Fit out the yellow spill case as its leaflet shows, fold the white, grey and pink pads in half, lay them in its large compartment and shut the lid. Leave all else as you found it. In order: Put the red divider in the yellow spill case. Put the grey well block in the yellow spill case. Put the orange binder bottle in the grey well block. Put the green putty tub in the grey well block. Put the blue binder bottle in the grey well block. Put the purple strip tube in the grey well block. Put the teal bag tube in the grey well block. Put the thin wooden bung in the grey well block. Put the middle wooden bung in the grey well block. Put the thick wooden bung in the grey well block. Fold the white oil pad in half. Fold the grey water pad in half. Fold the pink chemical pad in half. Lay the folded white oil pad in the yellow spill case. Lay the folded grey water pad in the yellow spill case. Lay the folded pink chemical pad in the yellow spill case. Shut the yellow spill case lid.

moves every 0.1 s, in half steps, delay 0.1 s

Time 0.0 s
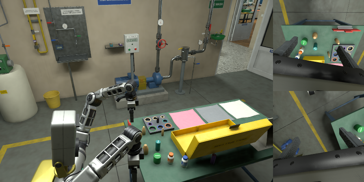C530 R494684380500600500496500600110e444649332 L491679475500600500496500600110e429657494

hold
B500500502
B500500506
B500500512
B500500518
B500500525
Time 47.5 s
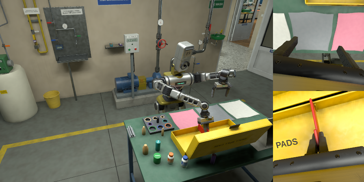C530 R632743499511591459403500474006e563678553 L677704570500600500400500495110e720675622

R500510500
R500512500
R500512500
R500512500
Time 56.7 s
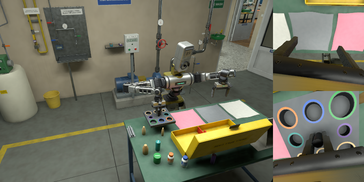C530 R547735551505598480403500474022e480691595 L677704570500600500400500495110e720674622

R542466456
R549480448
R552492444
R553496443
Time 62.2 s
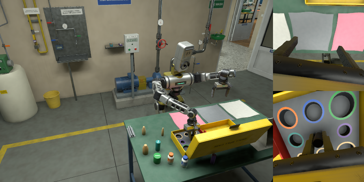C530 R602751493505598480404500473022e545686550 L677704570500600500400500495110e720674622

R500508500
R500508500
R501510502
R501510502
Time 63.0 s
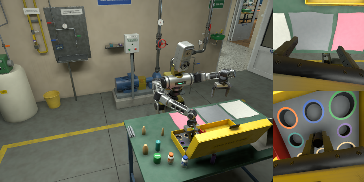C530 R602754493506598480404500473022e545687550 L677704570500600500400500495110e720674622

hold
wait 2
R499502503
R499504503
R498506501
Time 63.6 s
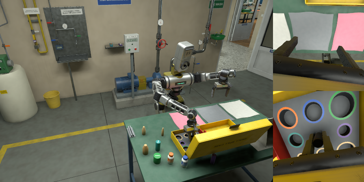C530 R602754493506598480404500473022e545687550 L678704570500600500400500495110e720674622

R500510500
hold
hold
hold
R500506500500500500523
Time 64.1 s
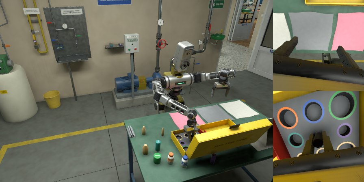C530 R602754493506598480404500473022e545687550 L677704570500600500400500495110e720674622

R500502500
R500498500
hold
hold
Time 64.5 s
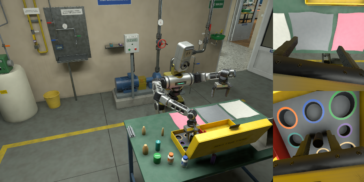C530 R602754493506598480404500473045e545687550 L678704570500600500400500495110e720675622

hold
R498482501
R497462504
R497440506
R496432505500500500503
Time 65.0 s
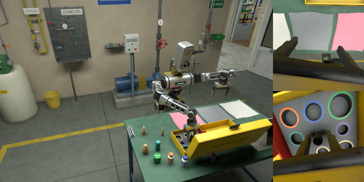C530 R602750493506598480404500473045e544685550 L678704570500600500400500495110e720674622

R482438496497502499500
R466452484492504498507
R451466470485506497500
R441476459482508496505
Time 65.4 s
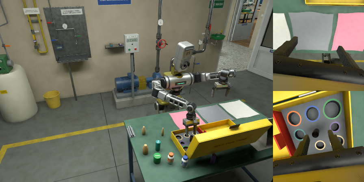C530 R598737492506597477403500475052e540679552 L678704570500600500400500495110e720674622

R436482458482508496500
R433482457482508496503
R435484456482510496500
R436490453482510496500
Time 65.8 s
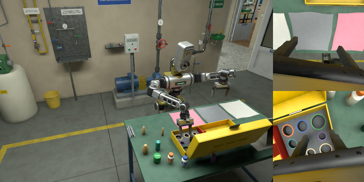C530 R585733483507593464402500480060e530678554 L677704570500600500400500495110e720675622

R436500451483508498500
R438508450486508499500
R440512449487508501500e489510501
R442514448487508501500e493514499
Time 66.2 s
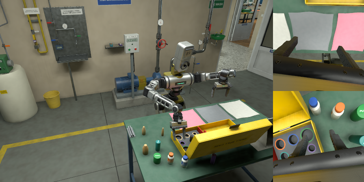C530 R572732473507588452401500487060e523680555 L677704570500600500400500495110e720675622

R442514448487508498500e495516498
R443516449487508498500
R453510460488506500500
R468506472493504499500
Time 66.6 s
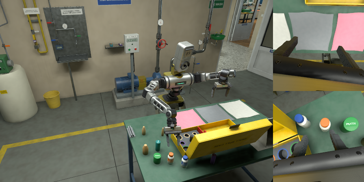C530 R559735461504583444400500492060e522684555 L677704570500600500400500495110e720675622

R485502485
R495502496
R500500500
hold
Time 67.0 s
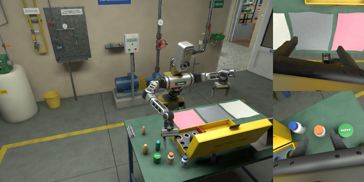C530 R555736458504581442400500494060e523685555 L678704570500600500400500495110e720675622

R500502500
R502512495
R501524490
R500534484
R501544481500500500497
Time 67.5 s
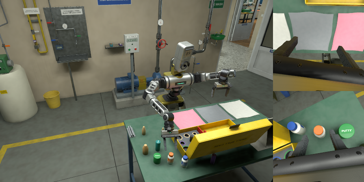C530 R555738457504581442400500494060e524687554 L677704570500600500400500495110e720675622

R502548478
R500546479
R499536482
R500526488
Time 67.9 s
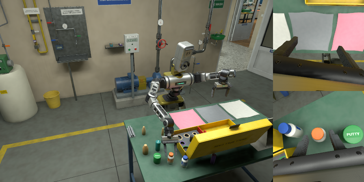C530 R555748452504581442400500494057e530693552 L678704570500600500400500495110e720675622

R502512495
R499504498
hold
R500500500500500500460
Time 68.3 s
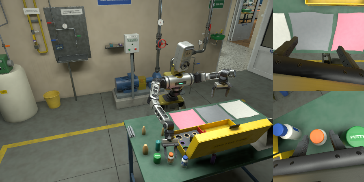C530 R556751451504581442400500494057e532696551 L678704570500600500400500495110e720675622

R500500500500500500460
R500500500500500500460
R500500500500500500490
R500500500500500500490
R500500500500500500490
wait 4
R499482503
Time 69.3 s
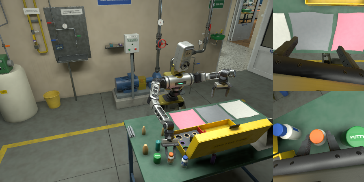C530 R556752451504581442400500494041e532696551 L677704570500600500400500495110e720675622

R500462504
R500440509
R506430515500498500500
R516432525500492500500
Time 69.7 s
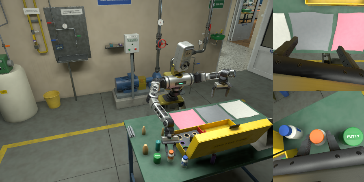C530 R556745452504581442400500494041e530692552 L677704570500600500400500495110e720675622

R528442535500484500500
R540454544500478500500
R548460546500476500500
R556470544500476500500
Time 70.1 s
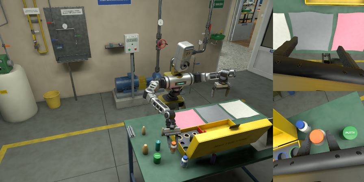C530 R561732459509581442401500484041e523685555 L677704570500600500400500495110e720675622

R564478538500478500500
R571490530500480500500e511486499
R577496524500480500500
R581500522500480500500
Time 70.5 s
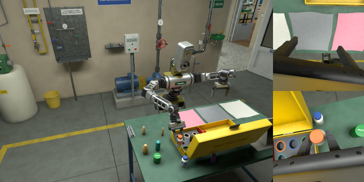C530 R574727467518581444405500468041e521681556 L677704570500600500400500495110e720675622

R581500522502482499500
R578500521502482499500
R578498521500480500500
R580498520499480498500
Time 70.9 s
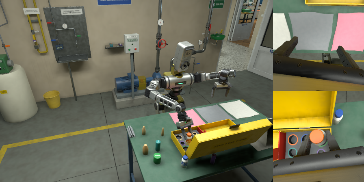C530 R591727472526581448411500455041e528681554 L677704570500600500400500495110e720674622

R580498520499482498500
R578498521500482500500
R579500523500482500500
R574508523500484500500
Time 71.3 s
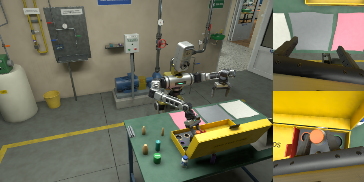C530 R608727477533581452418500443041e536681552 L677704570500600500400500495110e720674622

R568518520500486500500
R553536514e537508496
R540550510e529514495
R522548506499498498500
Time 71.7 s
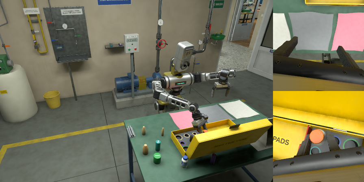C530 R622731481538581455424500436041e545683551 L678704570500600500400500495110e720675622

R508538502
R500520500500500500500
R500506500
hold
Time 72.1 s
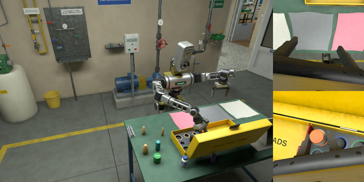C530 R625739482538581455424500435041e547687550 L677704570500600500400500495110e720674622

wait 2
R500502500
R500506500
R500510500
R498512501
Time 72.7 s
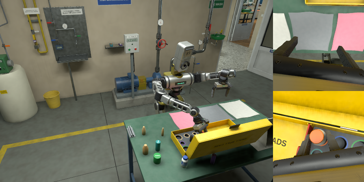C530 R625740482538581455424500435041e547687550 L678704570500600500400500495110e720674622

R500510500
R500510500
R500510500
R500512500
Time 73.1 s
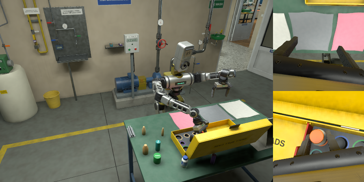C530 R625742482538581455424500435041e547688550 L677704570500600500400500495110e720674622

R500512500
R500512500
R498510501
R500510500
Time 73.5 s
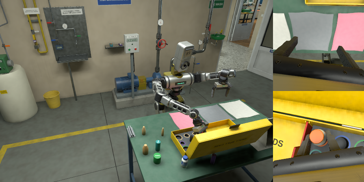C530 R625745482538581455424500435041e547689550 L678704570500600500400500495110e720674622

R500510500
R500510500
R500510500
R500512500
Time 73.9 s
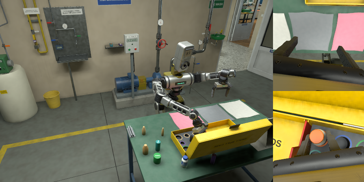C530 R625747482538581455424500435041e547690550 L678704570500600500400500495110e720674622

R500512500
R500512500
R500514500
R500500500500500500500
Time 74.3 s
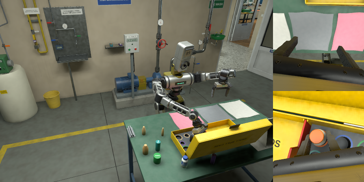C530 R625749482538581455424500435041e548691549 L677703571500600500400500495110e720674622

hold
hold
hold
hold
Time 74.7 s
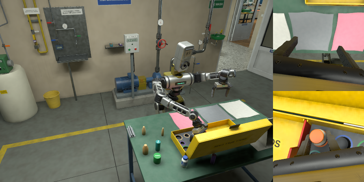C530 R625749482538581455424500435041e547691549 L678704570500600500400500495110e720674622

hold
R500502500500500500511
hold
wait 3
R497486504
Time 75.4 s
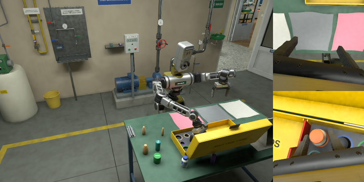C530 R625749482538581455424500435052e547691549 L677704570500600500400500495110e720674622

R493466508
R487444514
R480430522500502500504
R472428536501508502500
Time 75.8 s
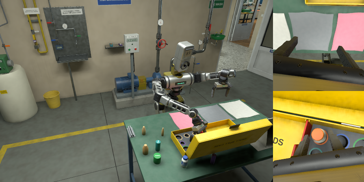C530 R623742483539581455424500435052e544688550 L678704570500600500400500495110e720674622

R462436548501514502504
R455444555500518500500
R452450558500520500500
R451458564500520500500
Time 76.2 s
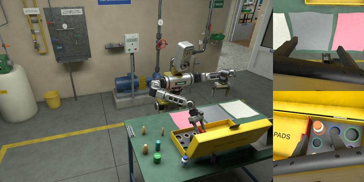C530 R616728493534581452418500442060e534677553 L678704570500600500400500495110e720674622

R450470571503516501503e446466530
R449480574503514501500e444474531
R447484575501512502500e445480533
R447486575500512500500e445488533
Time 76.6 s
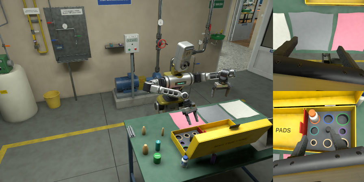C530 R605721507528581448412500453063e522670559 L678704570500600500400500495110e720674622

R447486577502512499503e446492534
R447486577503512501500e449492535
R448488576501510502500e452494538
R448488576501510502500e452498538
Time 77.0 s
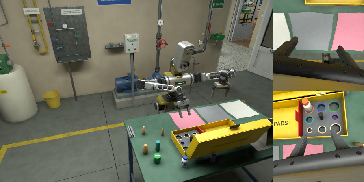C530 R593717523524581446408500461066e510668567 L677704570500600500400500495110e720674622

R447486577503512501504e455500538
R447486577502512499500e459502541
R448488576500512500500
R456488565501510502500
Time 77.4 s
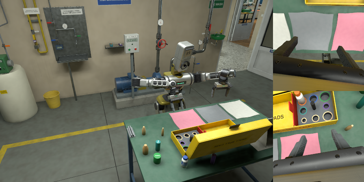C530 R582714539519581444405501468070e500668575 L677704570500600500400500495110e720674622

R469492544
R484496520503504501500
hold
hold
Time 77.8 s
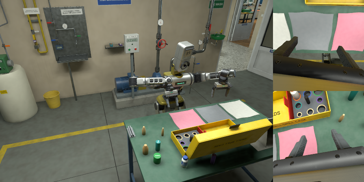C530 R575713549516581443404500473070e494670580 L677704570500600500400500495110e720674622

hold
R500500500
B499500498
B497500493
B495500486
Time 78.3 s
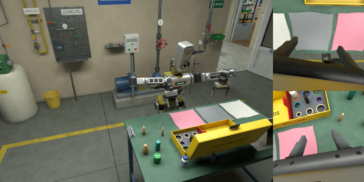C530 R575713550516581444404500474070e494670581 L677704570500600500400500495110e720674622

B492500479
B489500473
B486500466
B484501459
